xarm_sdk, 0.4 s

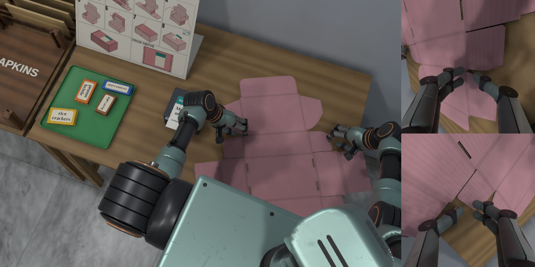R 584 -121 29, 13 44 -89, 25 85 46, 16, tips 0 -17 145, 12 16 146, -12 16 146. L 483 180 29, 18 -50 -85, -29 79 -53, 15, tips 0 17 146, 12 -15 146, -12 -15 146. Base. Camera -13 91 1279, 33 15 -93, 41 -91 0
right.set_servo_cartesian([584.1, -121.2, 28.6, 152.9, -0.1, 163.8])
right.set_gripper_position(107)
right.move_thumb(0.0, -17.0, 145.4)
right.move_index(11.5, 16.0, 146.4)
right.move_middle(-11.5, 16.0, 146.4)
left.set_servo_cartesian([483.4, 179.9, 29.1, -147.7, -0.2, -160.2])
left.set_gripper_position(102)
left.move_thumb(0.0, 16.9, 145.6)
left.move_index(11.5, -15.3, 146.3)
left.move_middle(-11.5, -15.3, 146.3)
base.move(0.0, 0.0, 0.0)

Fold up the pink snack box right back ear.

right.set_servo_cartesian([570.8, -120.2, 17.3, 153.0, 0.1, 163.7])
right.set_gripper_position(112)
right.move_thumb(0.0, -17.0, 145.0)
right.move_index(11.5, 16.3, 146.5)
right.move_middle(-11.5, 16.3, 146.5)
left.set_servo_cartesian([485.7, 171.0, 19.3, -147.8, 0.0, -160.1])
left.set_gripper_position(106)
left.move_thumb(0.0, 17.5, 145.8)
left.move_index(11.5, -15.6, 146.4)
left.move_middle(-11.5, -15.6, 146.4)
base.move(-0.2, 0.2, 0.0)
